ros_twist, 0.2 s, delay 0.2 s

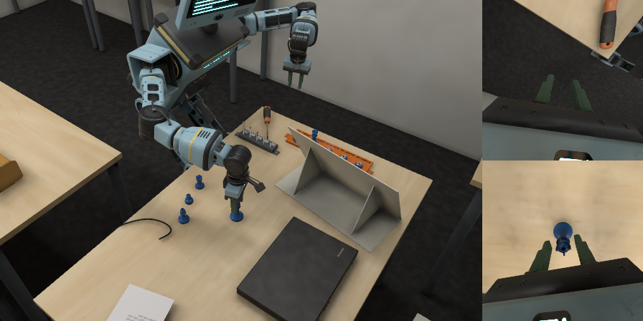R 620 -438 807, -1 -1 -100, 30 -95 0, 45. L 433 228 863, 0 0 -100, -96 -27 0, 34. Base. Camera 1190 -1180 1898, -43 58 -69, 80 60 0

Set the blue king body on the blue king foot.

right_twist: {linear: {x: 0.000, y: 0.003, z: -0.003}, angular: {x: 0.00, y: 0.00, z: 0.00}}
right_gripper: {position: 0.045}
left_twist: {linear: {x: 0.000, y: 0.000, z: 0.000}, angular: {x: 0.00, y: 0.00, z: 0.00}}
left_gripper: {position: 0.034}
cmd_vel: {linear: {x: 0.000, y: 0.000}, angular: {z: 0.00}}
